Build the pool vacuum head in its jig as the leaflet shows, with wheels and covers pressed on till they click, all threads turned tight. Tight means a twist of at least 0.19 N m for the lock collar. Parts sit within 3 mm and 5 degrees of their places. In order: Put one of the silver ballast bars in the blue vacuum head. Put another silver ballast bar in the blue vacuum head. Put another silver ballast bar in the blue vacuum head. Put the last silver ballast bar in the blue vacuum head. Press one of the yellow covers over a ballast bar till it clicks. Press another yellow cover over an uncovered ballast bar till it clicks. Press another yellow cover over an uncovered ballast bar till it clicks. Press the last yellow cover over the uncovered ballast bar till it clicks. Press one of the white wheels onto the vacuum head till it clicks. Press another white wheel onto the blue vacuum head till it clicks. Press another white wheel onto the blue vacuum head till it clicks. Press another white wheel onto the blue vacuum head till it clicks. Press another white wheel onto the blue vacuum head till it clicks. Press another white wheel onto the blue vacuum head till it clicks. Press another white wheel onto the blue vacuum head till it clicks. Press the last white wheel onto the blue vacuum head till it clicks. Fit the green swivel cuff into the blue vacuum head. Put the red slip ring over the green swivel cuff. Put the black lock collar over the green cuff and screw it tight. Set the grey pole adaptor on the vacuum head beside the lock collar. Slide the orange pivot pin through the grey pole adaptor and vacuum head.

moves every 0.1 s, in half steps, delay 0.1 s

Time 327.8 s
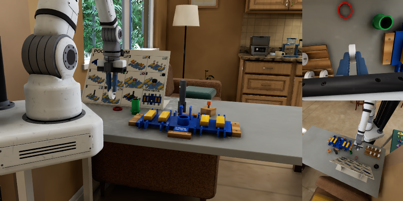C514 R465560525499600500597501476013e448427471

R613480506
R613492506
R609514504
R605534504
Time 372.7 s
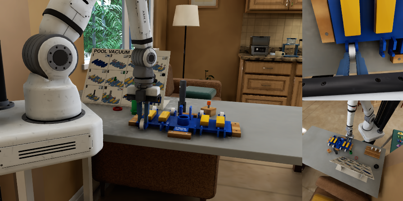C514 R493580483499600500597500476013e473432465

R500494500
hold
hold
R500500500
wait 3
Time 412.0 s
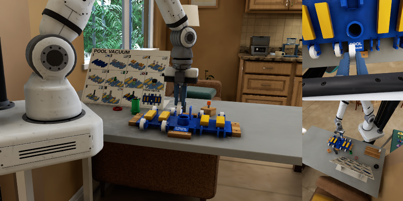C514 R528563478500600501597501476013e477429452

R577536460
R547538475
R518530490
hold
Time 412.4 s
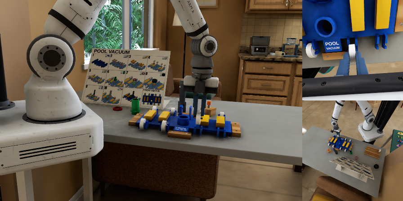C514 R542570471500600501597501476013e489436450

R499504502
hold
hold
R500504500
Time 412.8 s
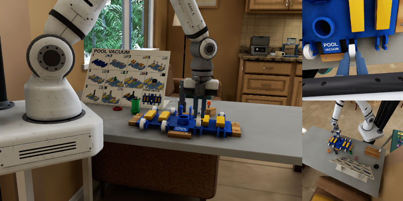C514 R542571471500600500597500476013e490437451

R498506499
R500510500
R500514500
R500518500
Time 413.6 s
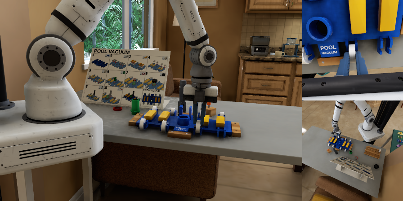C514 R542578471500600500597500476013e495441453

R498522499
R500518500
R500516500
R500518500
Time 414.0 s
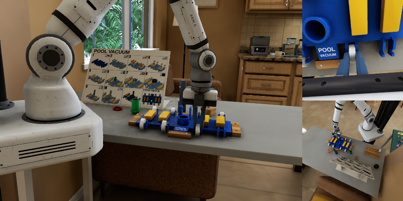C514 R542580471500600500597500476013e496442453

R500516500
R500508500
R500498500
R500496500
hold
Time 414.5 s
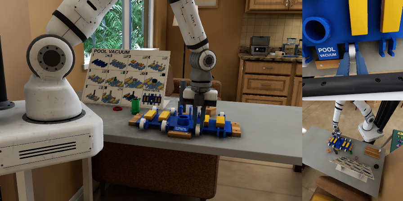C514 R542580471500600500597500476013e496442453

hold
R500500500
hold
hold
hold
R500500500500500500510
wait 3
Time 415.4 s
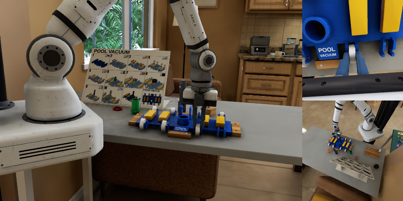C514 R542580471500600500597500476022e496442453

hold
hold
R495476501
R485456505500500500513
R456450523
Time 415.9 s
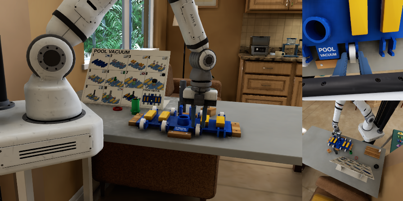C514 R542579472500600500597500476023e495441453

R427460538
R407472547
R403480547
R401488546
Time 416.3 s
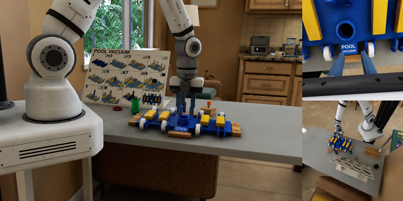C514 R528570478500600500597500476036e483433454

R399494545
R397498544
R396498543
R397498541
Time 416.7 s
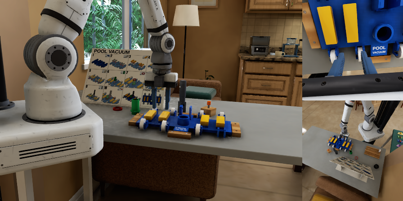C514 R504568489501600500597499476036e467428459

R395498540
R394496538
R394498535
R393498532
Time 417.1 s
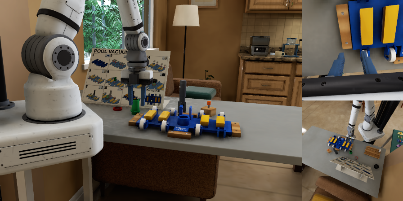C514 R481567497501600500597499476036e456425463

R393498532
R393498532
R391498531
R391498527
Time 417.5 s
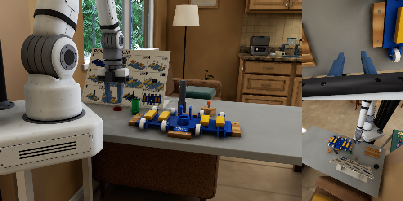C514 R462567503501600500597499476036e447424465

R391496524
R389496523
R387498522
R388500520
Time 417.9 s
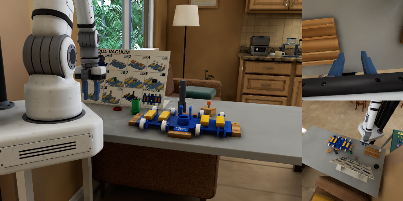C514 R436566508501600500597499476036e433424467

R389498518
R389498516
R387498515
R388498513
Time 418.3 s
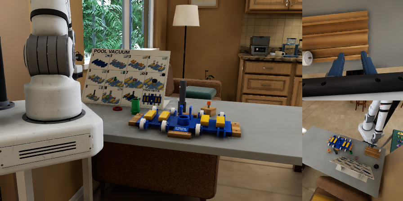C514 R412566512501600500597499476036e421426468

R389498511
R390502509
R396510506
R429518507
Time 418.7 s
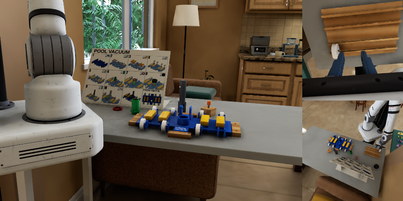C514 R389566513501600500597499476036e410429470

R465520505
R489514503
hold
hold
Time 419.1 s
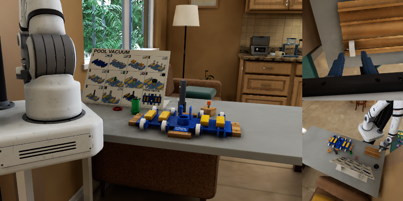C514 R382569514501600500597499476036e407431472

R500500500
R500502500
R500510500
R502520501499500502489
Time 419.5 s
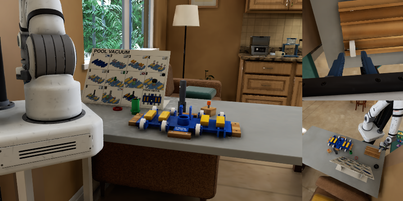C514 R382570514500600500597500476036e406431473

R502528501
R502530501
R500522500
R500514500
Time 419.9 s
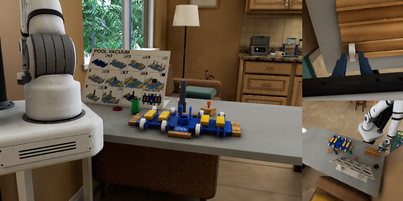C514 R382576514500600500597500476025e404435477

hold
hold
hold
R500500500500500500475
hold
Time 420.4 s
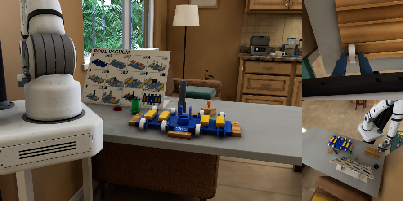C514 R382577514500600500597500476025e404435478

hold
hold
hold
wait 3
R501486498
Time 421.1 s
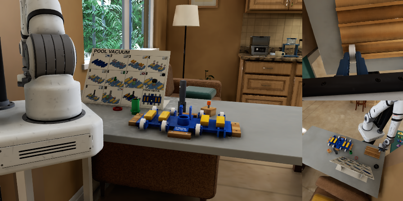C514 R382577514500600500597500476013e404435478

R508472498
R541460497
R576460496
R599472493
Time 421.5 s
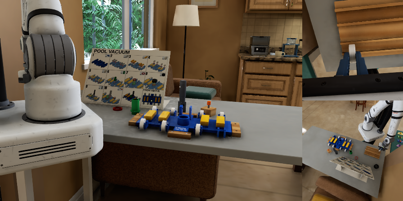C514 R388571514499600500597500476013e411430472

R607486491
R611492489
R612494487
R613494485
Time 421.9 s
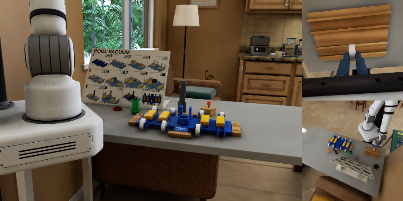C514 R410567512499600500597501476013e424426469

R611494484
R612494483
R612494483
R612494480
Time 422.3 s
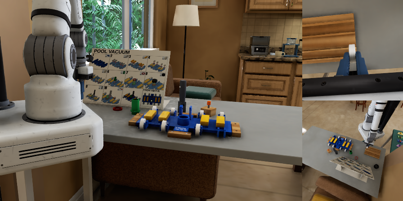C514 R434566508499600500597501476013e436424466

R611494477
R611492477
R612492475
R610494474
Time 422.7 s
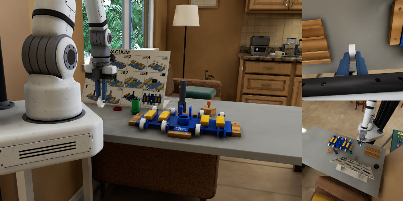C514 R454565505499600500597501476013e444423463

R611494473
R610494472
R609494469499500497500
R609494469
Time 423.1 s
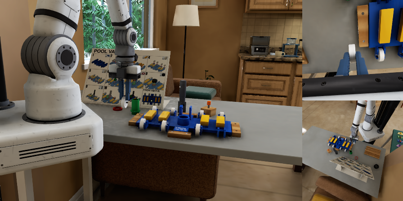C514 R480563498499600500597501476013e456424459

R610496467
R609498464
R607500463
R608500462
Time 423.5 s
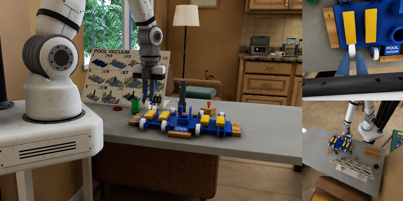C514 R503563491499600500597501476013e467426456

R608500462
R608500459
R604500457
R604500457
